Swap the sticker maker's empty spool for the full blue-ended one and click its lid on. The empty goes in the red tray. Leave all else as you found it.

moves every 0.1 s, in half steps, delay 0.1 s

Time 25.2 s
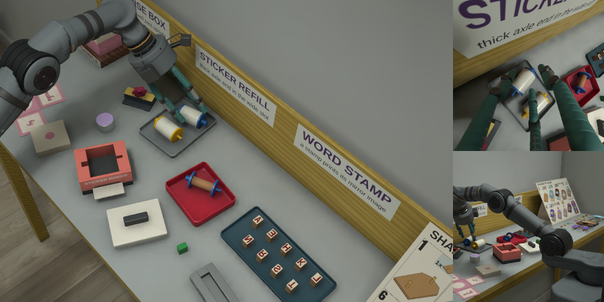C552 R493749478556581483569443455060e416686444

R500516500
R500506500
hold
hold
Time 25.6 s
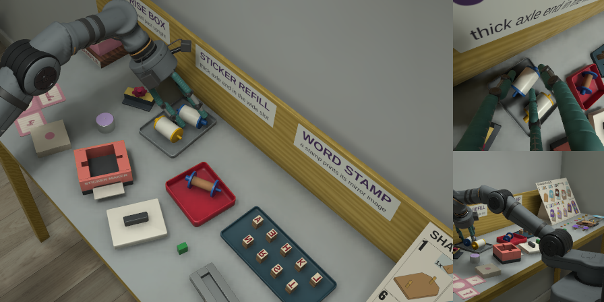C552 R493751478556581483569443454060e416686444

R500500500500500500482
hold
hold
hold
R500500500
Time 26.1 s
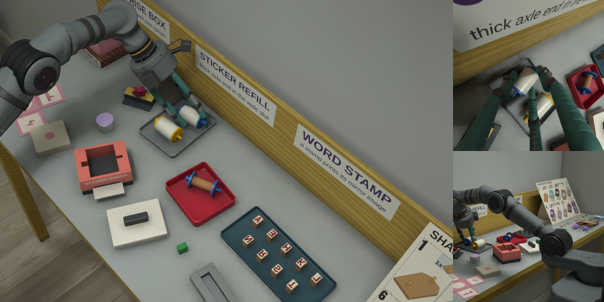C552 R493751478556581483569443454049e416686444

hold
R500500500500500500493
R500500500500500500504
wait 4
R500484500
R500468500500498500500
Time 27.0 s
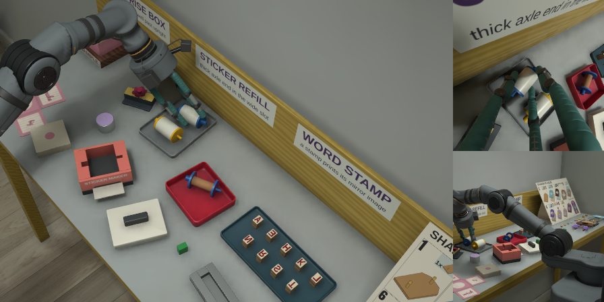C552 R493751478556581483569443455048e416686444

R500452500500492500500
R500444500500482500500
R496448498498462501500
R490460495498446501500e467412436
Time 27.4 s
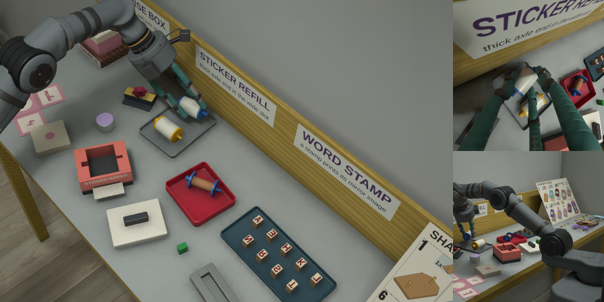C552 R493740478558581489573443463048e413676439

R481468488499438503500e464414424
R474474486499434503500
R473482479498432501500
R473488477498434501500
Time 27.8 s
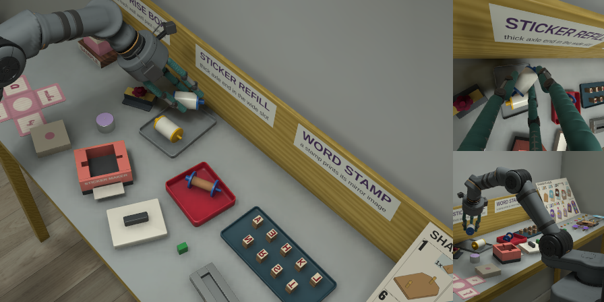C552 R489733476556581516582443502048e406659421

R469494477497434502500
R468498475497432502500
R468500475498432501500
R468500475499432503500
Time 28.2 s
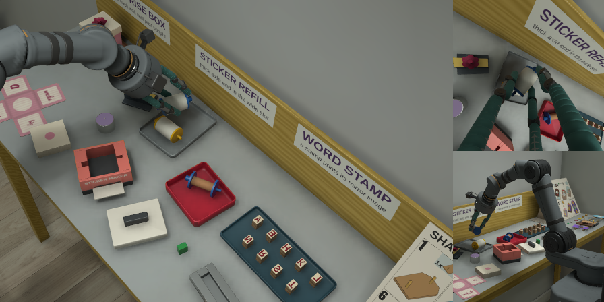C552 R482732471543581539570443542048e409653403

R465502475499432503500
R465500475498430501500
R463500476500430500500
R462500477501430502500
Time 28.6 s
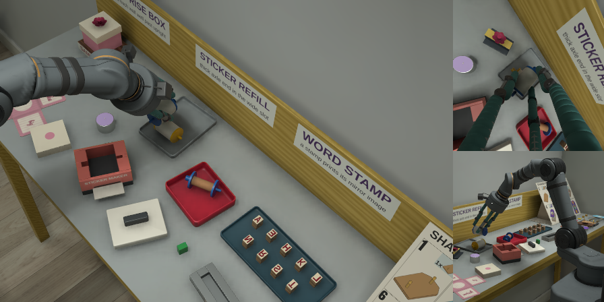C552 R475732465520582553540443572048e417654389

R463500476501430502500
R464500473500432500500
R464502473500432500500
R464502473500432500500
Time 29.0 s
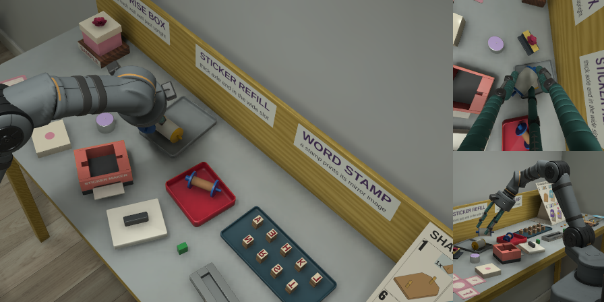C552 R467732459492582556498443582048e427658385

R465502470500432500500
R464502469500432500500
R464502469500432500500
R465502470500432500500
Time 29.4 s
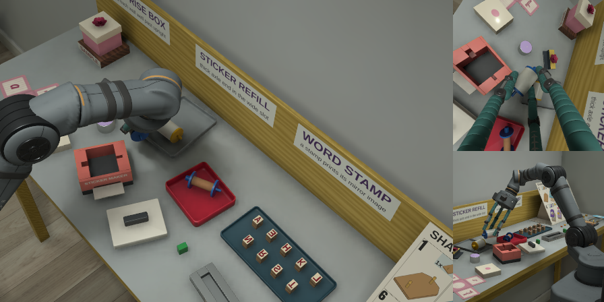C552 R460732452467583546457444571048e435665388

R465502470500430500500
R465502470500432500500
R465502468499432503500
R465502468499432503500
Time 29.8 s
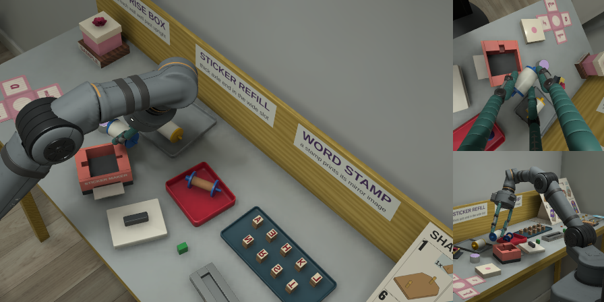C552 R453732445450583525427444539048e441673395

R468504468501432502500
R466504469500432500500
R468508468498434501500
R470512472498438501500
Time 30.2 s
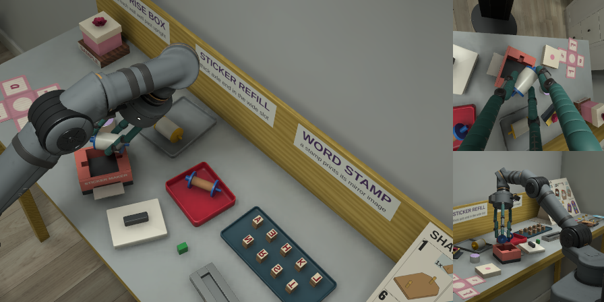C552 R446732438444583499417444498048e439675405

R481516481498454501500
R489518490498472501500
R497512495500486500500
R500504500
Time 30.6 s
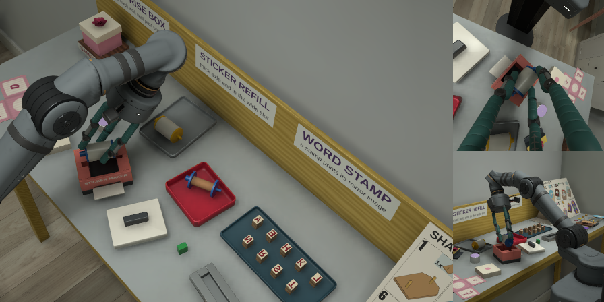C552 R442735435447583482422444473048e437675410

R500500500500500500500
hold
hold
R501502502
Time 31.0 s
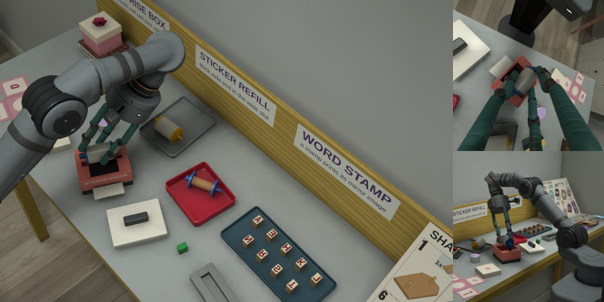C552 R443736434447583481422444473048e437676410

R501506502
R501510502499500503500
R501510502
R501510502
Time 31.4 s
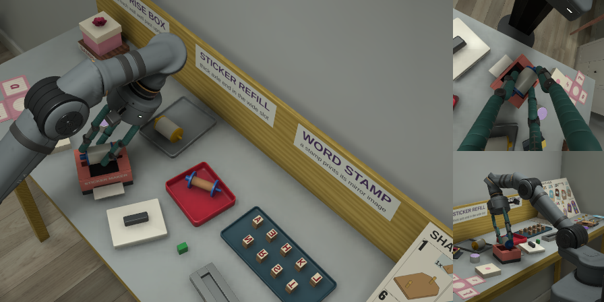C552 R443737435446582481423443473048e438677411

R500510500
R502512499
R500512500
R500510500
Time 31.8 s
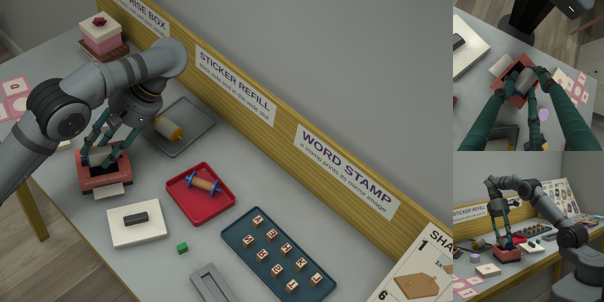C552 R443740435446582481423443473048e438678410

R500510500
R500510500
R502510499
R500510500
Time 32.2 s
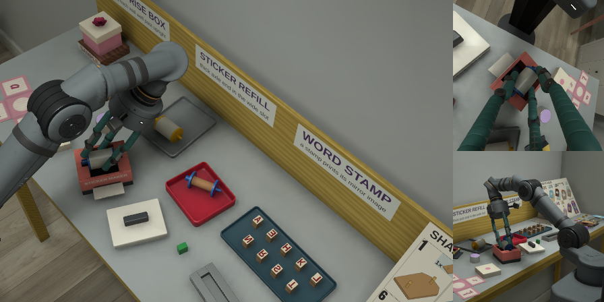C552 R443742435446582481423443473048e438678410

R500510500
R500510500
R500510500
R500510500
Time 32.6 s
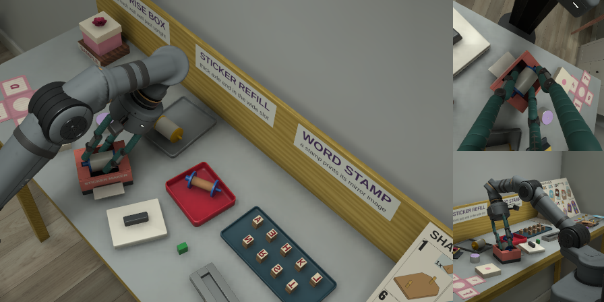C552 R443745435446582481423443473048e439679410

R500512500
R500512500
R500508500
R500500500
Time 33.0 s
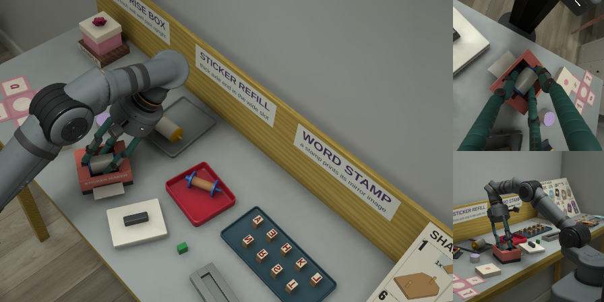C552 R443746435446582481423443473048e439680410

hold
hold
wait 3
R500498500500500500510
R500498500500500500506
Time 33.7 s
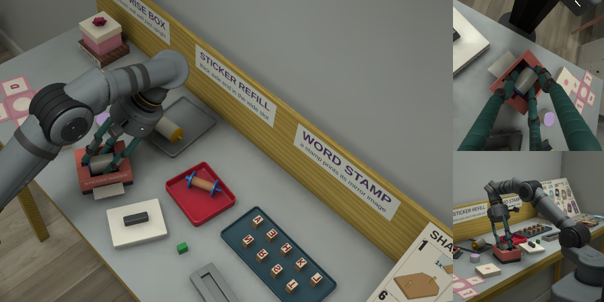C552 R443746435446582481423443473048e439680410

R500496500
R500496500
R501488502
R501476502500502500478
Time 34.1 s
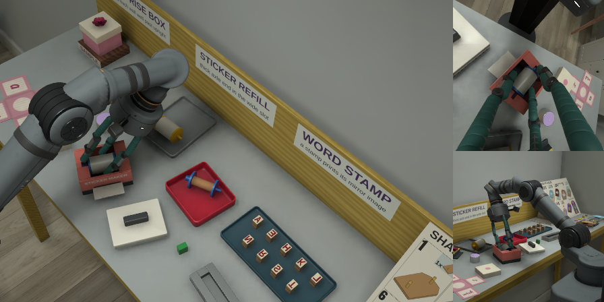C552 R443745435446582481423443473054e439679410

R500462500501512494500
R500456500503522486500
R502460499505538478500
R504466500503550472500
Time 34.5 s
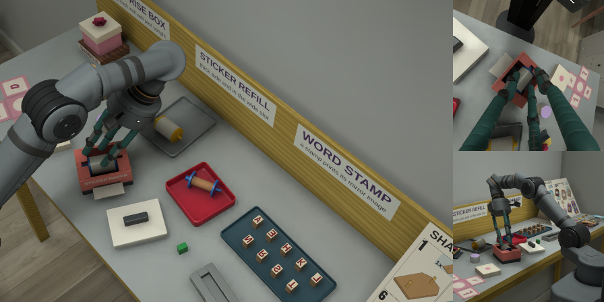C552 R443737435450586489416449482032e434670402

R508468497502556470500
R508468497500558469500
R510468494495560470500
R511470488493560474500e450464451
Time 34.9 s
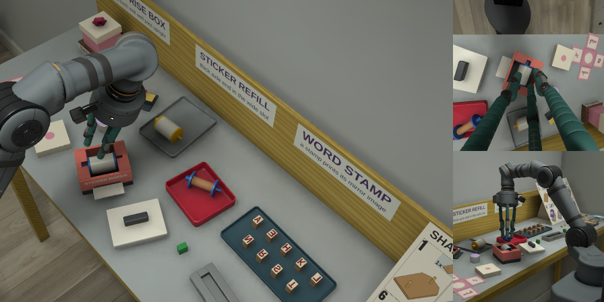C552 R445730434471595506407470520032e422658388

R515474483491560478500e461476461
R518478477487560480500
R519484474487560482500
R520490471487562487500
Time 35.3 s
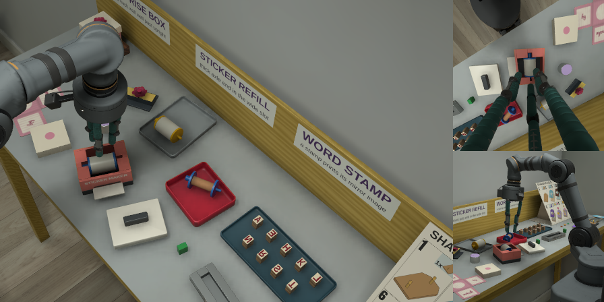C552 R448725430491599507422489562032e414653381

R522494467490564492500
R524498466491564494500
R522500467493564497500
R520500468497564499500
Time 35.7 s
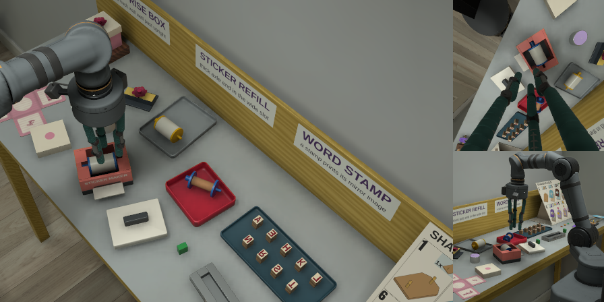C552 R453723423500600502460498592032e412652378

R521500466503564501500
R520500468506564501500
R518500469509564499500
R521500470512562497500
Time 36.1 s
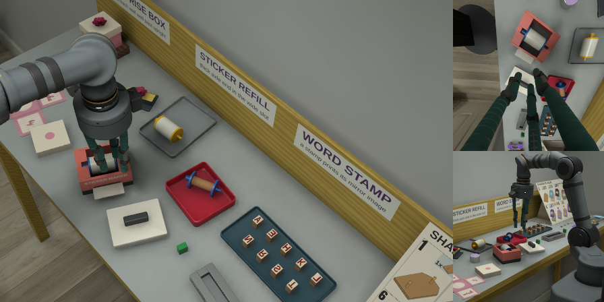C552 R457723416501600505508495600032e411650373

R521500470517562494500
R521500470521562492500e470490445
R520500471521560489500
R522500472519558485500
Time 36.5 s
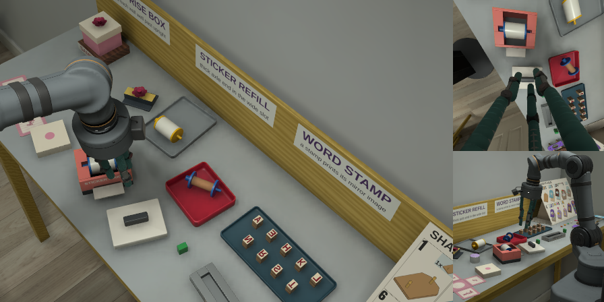C552 R462724409510598516552481583032e404648362

R522502474519558481500
R521506473518558479500
R519510474517556478500
R518516479514552477500
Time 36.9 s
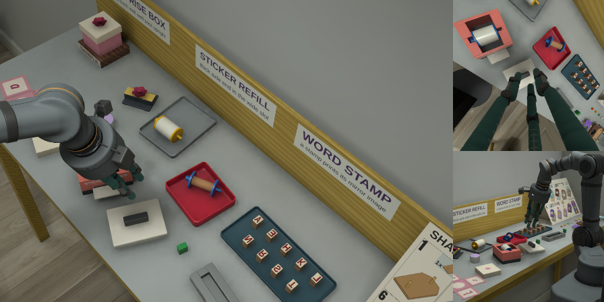C552 R467725403533592520578462550032e392647355

R511516488507538481500
R505514497502522489500
R502508499501510494500
hold
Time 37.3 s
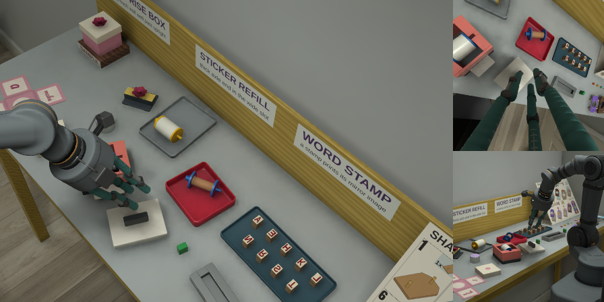C552 R469728401548587516582450528032e386648357

R500500500
hold
hold
hold
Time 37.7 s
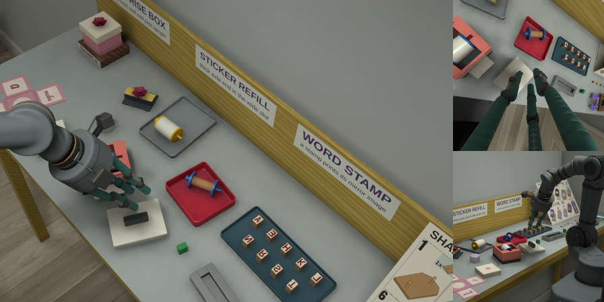C552 R469728401548586516582449527032e386648357

R500504500
R500518500e505518497
R500534500e504536495
R500542500e501544497
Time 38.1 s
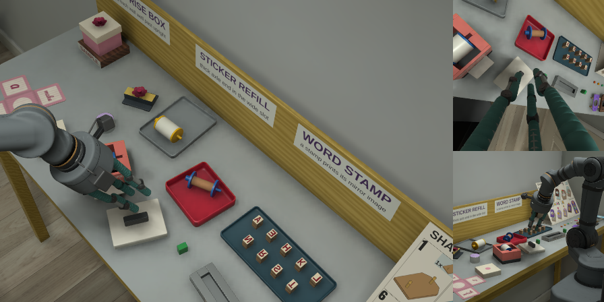C552 R469732401548586516582450527032e387651356

R500538500e500542500
R500526500e500530500
R500510500
hold
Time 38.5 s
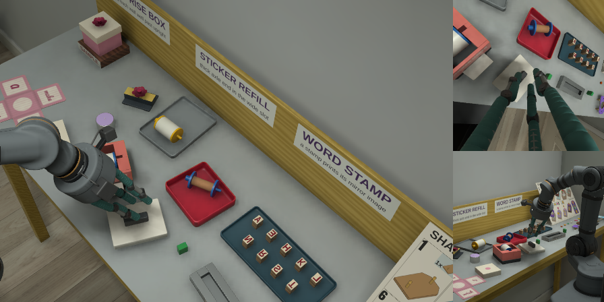C552 R469738401548586516582450527032e387658356

hold
hold
hold
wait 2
R501512502
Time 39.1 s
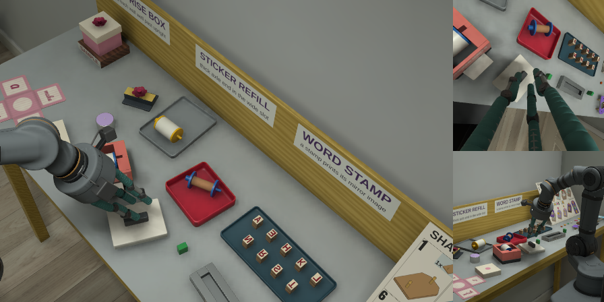C552 R469738401548586516582450527032e387657356

R503524505501502502500
R503536505
R504542502
R502538499
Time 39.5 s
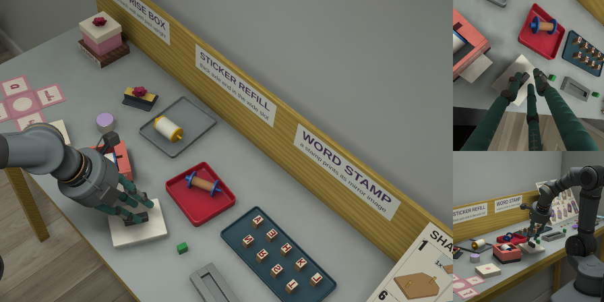C552 R469745402547587516583450526032e390657359

R500528500
R497516499
R500506500
hold
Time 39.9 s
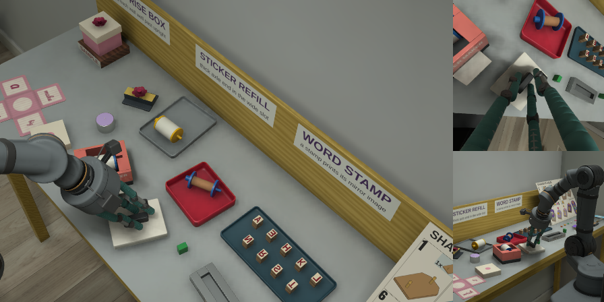C552 R469749402548587516582450526032e391657361

R500500500
R500500500498500501480
hold
R500500500
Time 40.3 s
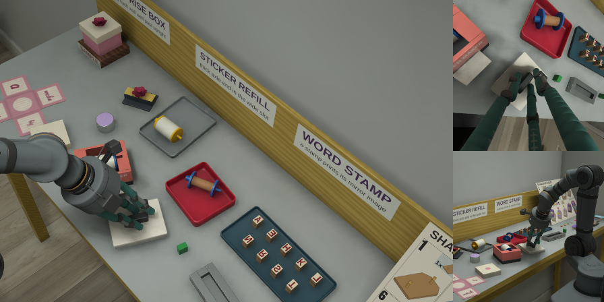C552 R470749402547587515583451527028e392657361

hold
hold
hold
hold
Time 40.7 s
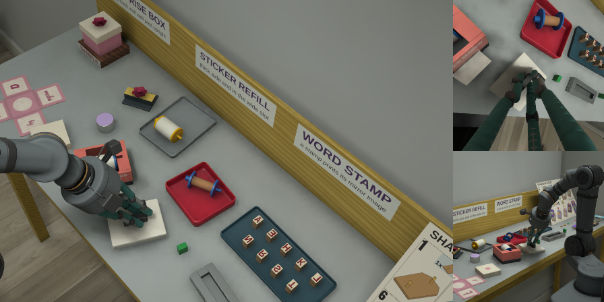C552 R469749402547587515583450527021e391657361

hold
R500486500
R498468501501500502500
R498442504498500508500
R493422511495500515500
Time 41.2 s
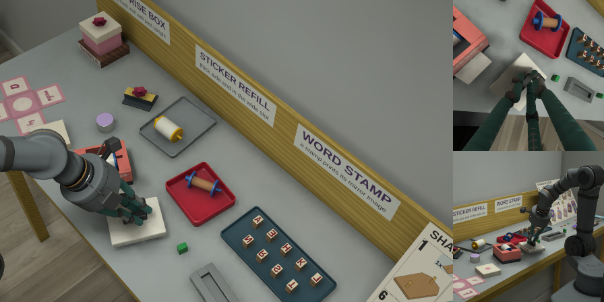C552 R469744402546588515583452527021e390657359

R477420531495500518500
R462432552495500515500
R452460573
R445486585e500500533
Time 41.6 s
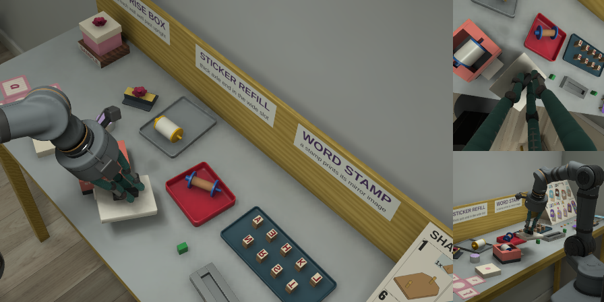C552 R463728410536592512588462528021e391657364

R442498588501500494500
R444502587504500491500
R449510580506498487500
R458520564508498486500
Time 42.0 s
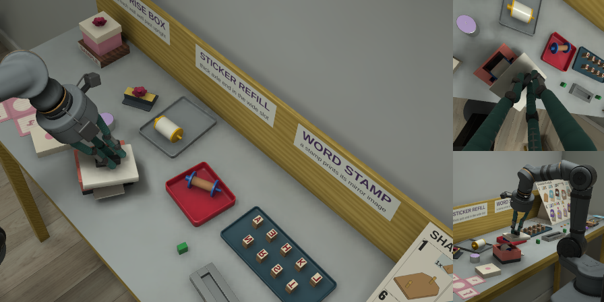C552 R451728429541590513586457528021e388657371

R476526537505500490500
R491528513
R500518500
hold
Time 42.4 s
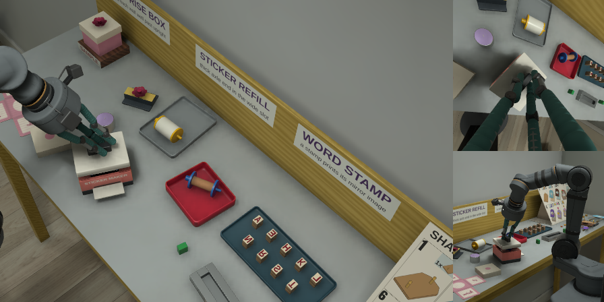C552 R446734436547587515583451527021e387657373

R500500500
hold
hold
hold
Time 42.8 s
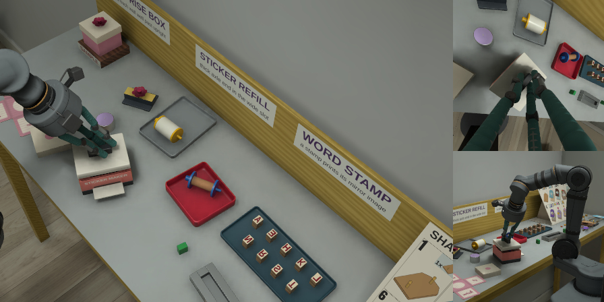C552 R447734436546587516583451527021e387657373

hold
R500502500499500498500
R500504500
R500506500
R499510498
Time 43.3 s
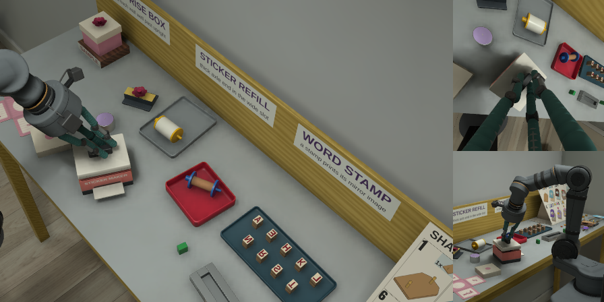C552 R447735436547587515583451527021e387657373

R499510498
R500510500
R500508500
R500510500
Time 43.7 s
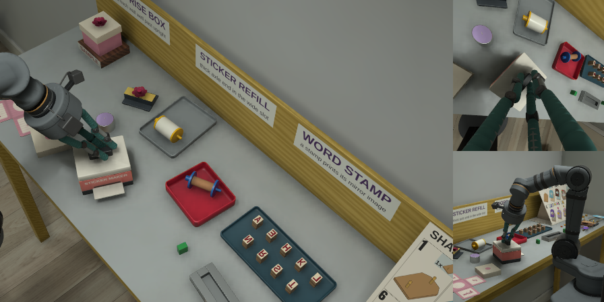C552 R447736436547587515583450527021e387657373

R500514500
R502516499
hold
hold
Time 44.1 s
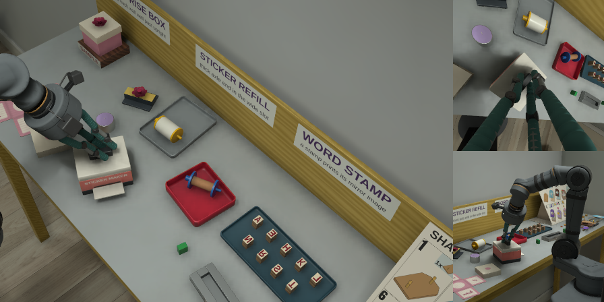C552 R447737436548587516582450527021e387657374

R500506500498500501500
R499502498
R499500498
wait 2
R500498500
hold
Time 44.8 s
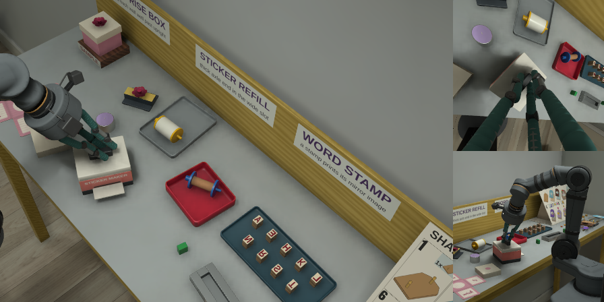C552 R447737436548587516582450527021e386657373

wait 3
R500500500500500500540
R500500500500500500540
R500500500500500500540
R500496500500500500540
R500486500500500500540
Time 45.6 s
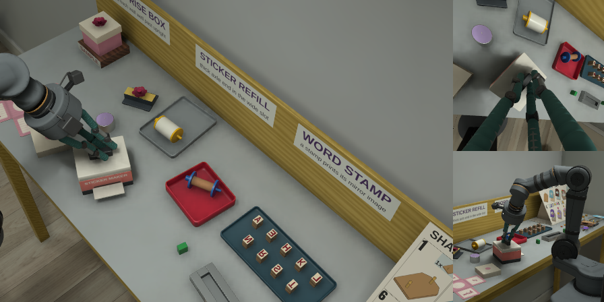C552 R447737436547587515582450527022e386657373

R499474498500500500540
R499460498500500500540
R497450499500500500540
R492442498498500501540e501502490
